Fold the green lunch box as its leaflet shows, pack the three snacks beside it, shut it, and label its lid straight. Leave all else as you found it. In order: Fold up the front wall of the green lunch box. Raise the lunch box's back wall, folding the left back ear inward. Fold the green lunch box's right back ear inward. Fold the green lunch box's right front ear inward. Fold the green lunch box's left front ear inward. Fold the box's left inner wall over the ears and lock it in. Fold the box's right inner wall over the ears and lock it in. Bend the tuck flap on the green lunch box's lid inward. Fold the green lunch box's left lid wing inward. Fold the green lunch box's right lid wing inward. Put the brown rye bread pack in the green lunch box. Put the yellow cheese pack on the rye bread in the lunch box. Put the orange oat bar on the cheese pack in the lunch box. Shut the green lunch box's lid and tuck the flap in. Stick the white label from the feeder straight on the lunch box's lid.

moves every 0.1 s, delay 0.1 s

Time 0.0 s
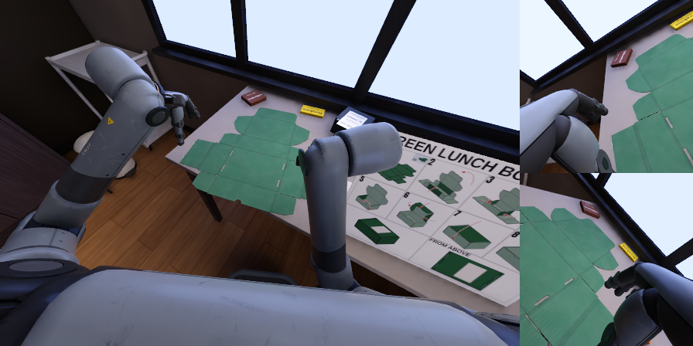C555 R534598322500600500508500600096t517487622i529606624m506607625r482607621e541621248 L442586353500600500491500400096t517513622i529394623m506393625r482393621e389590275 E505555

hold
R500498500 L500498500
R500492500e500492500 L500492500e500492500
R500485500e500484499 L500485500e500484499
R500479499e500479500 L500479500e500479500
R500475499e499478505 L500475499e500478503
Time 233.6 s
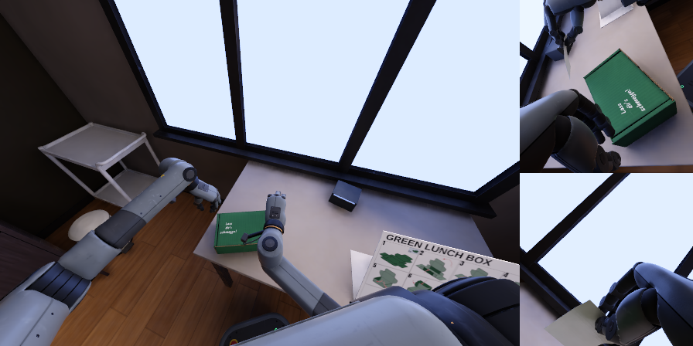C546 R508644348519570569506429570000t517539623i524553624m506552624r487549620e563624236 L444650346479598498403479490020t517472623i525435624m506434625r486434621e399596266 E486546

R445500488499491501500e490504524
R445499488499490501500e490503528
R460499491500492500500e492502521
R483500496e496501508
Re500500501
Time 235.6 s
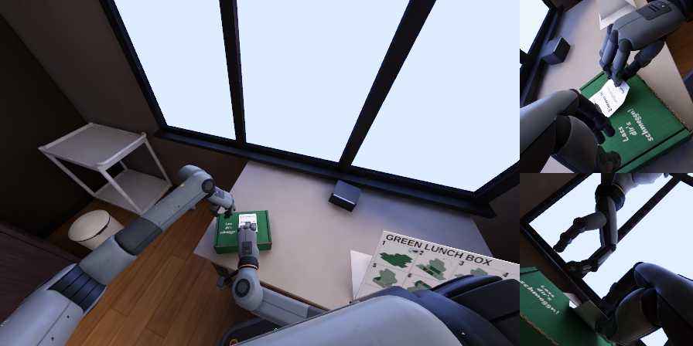C546 R484664327507570571488430570000t517538623i524553624m506551624r487549620e564625245 L459656342479598498403479489020t517472623i525435624m506434625r486435621e404600266 E486546

R500504498500500500500
L500500500
hold
L504501500
L519505500
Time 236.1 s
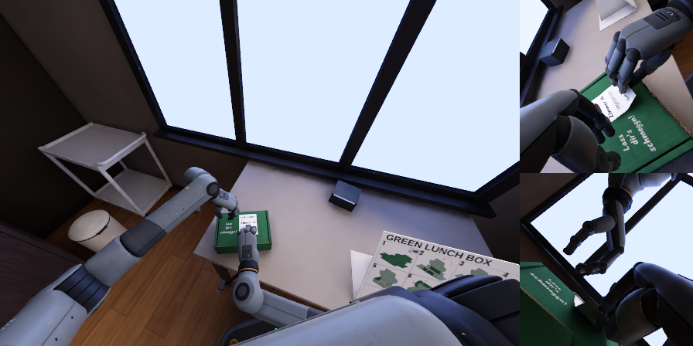C546 R484667326507570571488430570000t517538623i524553624m506551624r487549620e563625245 L462657341480598498403479489020t517472623i525435624m506434625r486435621e405601266 E486546

L535510500
L540512499
L535513498
L522514495501500500500
L510514492
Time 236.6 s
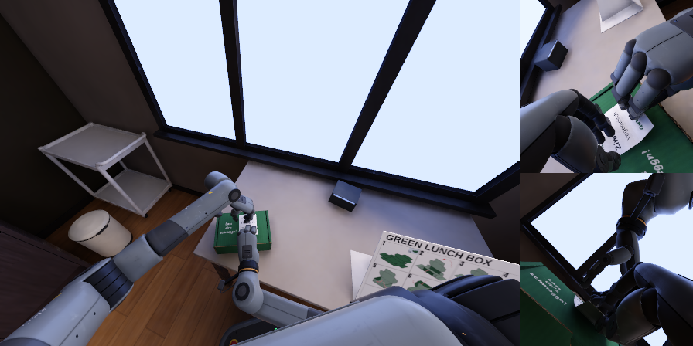C546 R484667325507570571488430570000t517538623i524553624m506551624r487549620e563625244 L479663341479598497403479489020t517472623i525435624m506434625r486435621e415604269 E486546

L503509495
hold
L500500500
hold
hold
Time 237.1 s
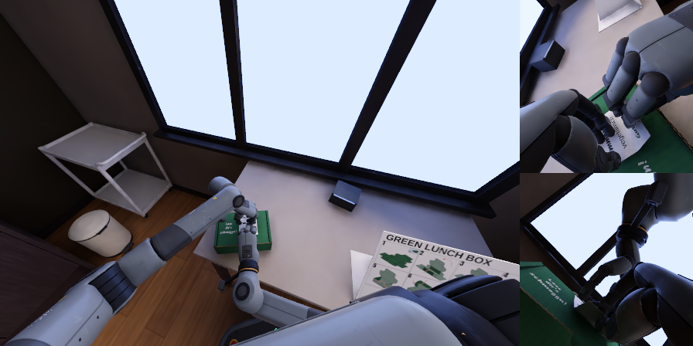C546 R484667325507570571488430570000t517538623i524553624m506551624r487549620e563625244 L481666339480598498403480489020t517472623i525435624m506434625r486435621e416605268 E486546

L500503499
L500505500
L500506500
L499506500
R500499500 L498506500500500501500i500497501
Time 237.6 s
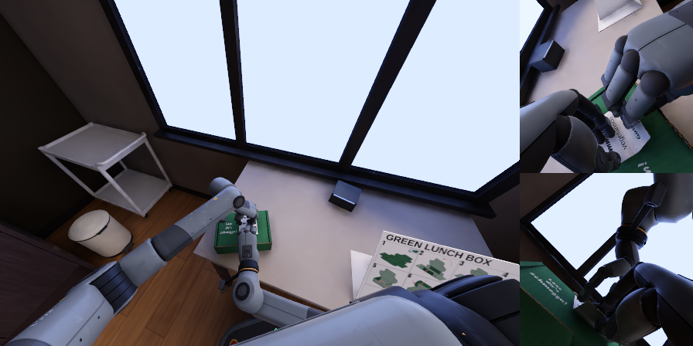C546 R484667326507570571488430570000t517538623i524552624m506551624r487549621e563625245 L481667339480598498403480489019t517472623i525437624m506435624r486435621e417606269 E486546

hold
Li500496501
Li500495502
Li500494502
hold
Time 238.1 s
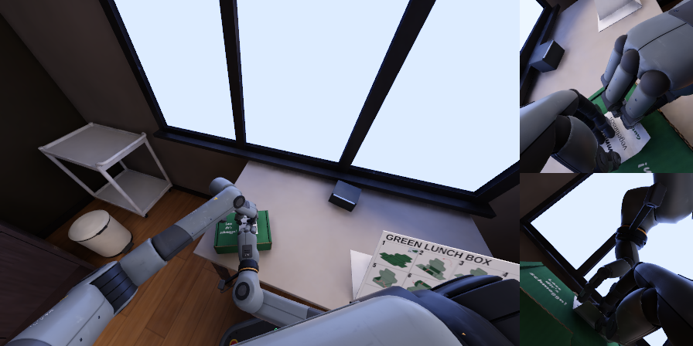C546 R484667326507570571488430570000t517538623i524552624m506551624r487550621e563625245 L481667339480598498403480489019t517472623i525437624m506435624r486435621e417606269 E486546

Li501493502
hold
Rt500503499i500499500 Li501492502m500498501
R500499501t500501500m500499500
R499498502t500499500i500501500m500501500r500501500 Li501491502
R499498502t500498500i500502500m500502500r500502500
R500498502t500501500i500501500m500501500r500501500 Li501491502
R500498502t500501500i500501500 Li501490502
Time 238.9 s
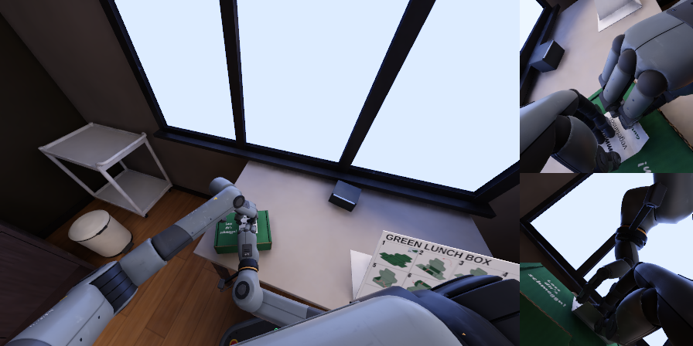C546 R484666326507570571488430570000t517536624i524553624m506552624r487550621e563625245 L481667339480598498403480489019t517472623i525437624m506434625r486435621e417606269 E486546

R499498503t500498500i500503500m500503500r500503500
R499498503t500491499i501510500m500511500r499508500
R500498502t500490499r499513500 Li501490502
Rt500491499m500508501r499509500 Li501489502
R500500501t500495499i500503500r499507500
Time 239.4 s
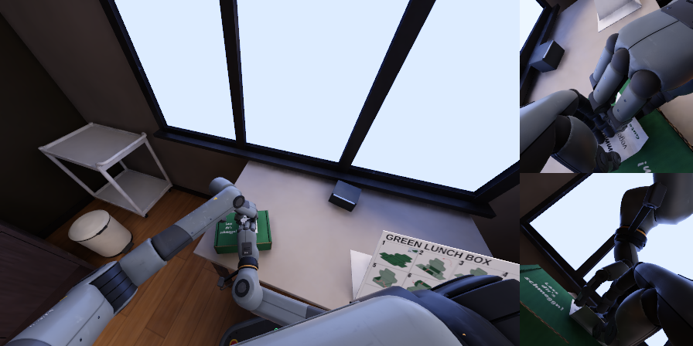C546 R483665328507570571488430570016t517528624i525561624m506561624r486558620e563625246 L481667339480598498403480489020t517472623i525436624m506434625r486435621e417606269 E486546

hold
Rm500501500
R500500499t500501500 Li501488502
R500500498t500502500
R500500497t499504500 Li501488503m500500501
